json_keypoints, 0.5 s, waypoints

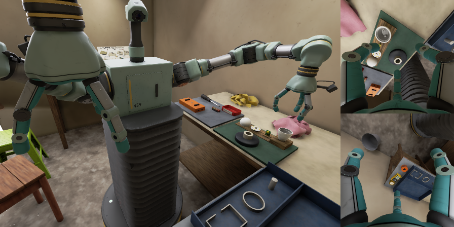R 442 -275 334, 0 0 -100, 0 100 0, 142, tips 0 -82 147, 71 41 147, -71 41 147. L 486 469 203, 0 -1 -100, 86 -51 1, 84, tips 0 51 147, 43 -25 147, -43 -25 147. Base. Camera 715 -288 489, -74 50 -46, 55 83 3
{"right": {"points": [442.6, -275.4, 454.0, 442.5, -356.4, 334.0, 442.4, -194.3, 334.1], "thumb": [0.0, -81.8, 146.7], "index": [70.7, 40.8, 146.7], "middle": [-70.7, 40.8, 146.7]}, "left": {"points": [485.4, 469.8, 323.4, 530.4, 442.0, 203.7, 440.8, 495.6, 203.0], "thumb": [0.0, 50.9, 146.8], "index": [43.3, -24.9, 146.7], "middle": [-43.3, -24.8, 146.9]}, "base": [0.0, 0.0, 0.000]}

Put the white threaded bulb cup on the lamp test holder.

{"right": {"points": [442.8, -275.5, 453.8, 442.7, -356.8, 334.1, 442.6, -194.7, 333.6]}, "left": {"points": [484.1, 525.1, 273.4, 531.5, 501.8, 153.4, 436.9, 547.8, 153.3], "thumb": [0.0, 50.8, 147.0], "index": [43.7, -24.7, 146.9], "middle": [-43.7, -24.9, 146.9]}, "base": [0.6, 0.0, 0.000]}
